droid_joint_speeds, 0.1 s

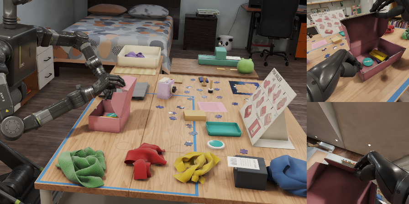R joints 29 25 -39 107 -74 -20 110, 576 -51 964, 85 47 -24, 27 0 96, 0, tips 15 38 124, 22 53 125, 3 54 127, -13 55 123, -28 53 110. L joints 75 59 -91 118 41 -30 76, 468 109 821, 1 -51 -86, -96 23 -14, 0, tips 13 -59 116, 22 -47 124, 3 -47 124, -13 -51 122, -28 -53 109. Torso joints 228. Base. Camera 883 -1673 1523, -9 93 -37, 99 11 4

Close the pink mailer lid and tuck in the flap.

[0.62, 0.52, -0.61, 0.51, 1.91, -0.90, -1.04, 0.97, 0.004, -0.021, -0.002, 0.000, 0.000, 0.000, 0.000, 0.005, -0.009, 0.000, 0.000, 0.000, 0.010, -0.006, -0.008, 0.00, 0.00, 0.00, 0.00, 0.00, 0.00, 0.00, 1.00, 0.000, 0.000, 0.000, 0.000, 0.000, 0.000, 0.000, 0.000, 0.000, 0.000, 0.000, 0.000, 0.000, 0.000, 0.000, 0.001, 0.000, 0.000, 0.00]
